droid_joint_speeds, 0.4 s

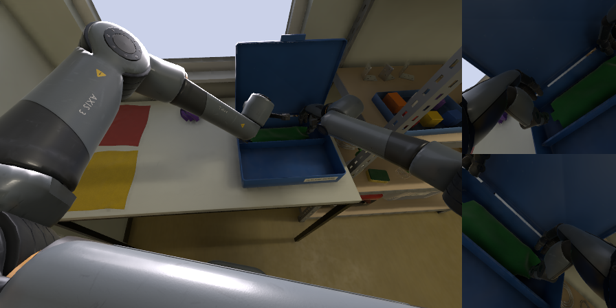R joints 56 47 -77 71 58 -28 29, 716 -197 872, 4 2 -100, 93 37 4, 38, tips 17 20 123, 26 74 125, 6 74 124, -15 74 121. L joints 91 28 -119 86 44 -53 119, 657 15 913, 8 1 -100, -98 -19 -8, 38, tips 17 -19 123, 26 -74 125, 6 -74 125, -15 -74 121. Torso joints 738. Base. Head 10 56. Camera 120 13 1480, 55 10 -83, 17 -99 0

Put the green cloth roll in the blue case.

[-0.02, -0.06, -0.01, -0.09, -0.01, 0.04, -0.02, 0.60, 0.000, 0.000, 0.000, 0.000, 0.000, 0.000, 0.000, 0.000, 0.000, 0.000, 0.000, 0.000, -0.21, -0.28, 0.07, -0.43, 0.24, -0.14, 0.06, 0.60, 0.000, 0.000, 0.000, 0.000, 0.000, 0.000, 0.000, 0.000, 0.000, 0.000, 0.000, 0.000, 0.003, 0.000, 0.000, 0.000, 0.00, 0.00]
